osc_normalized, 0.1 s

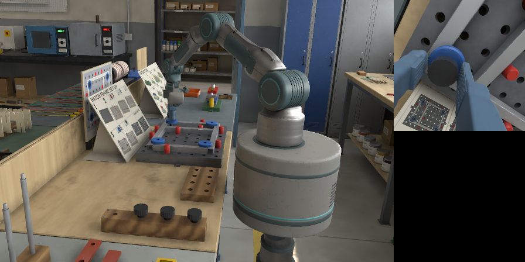R 633 -349 96, 1 0 -100, -61 79 0, 47. Base. Camera -217 1200 598, 40 -86 -31, -90 -43 2

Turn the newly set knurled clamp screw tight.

[-0.014, -0.028, 0.000, 0.005, -0.004, 0.353, -0.04, 0.000, 0.000, 0.000]
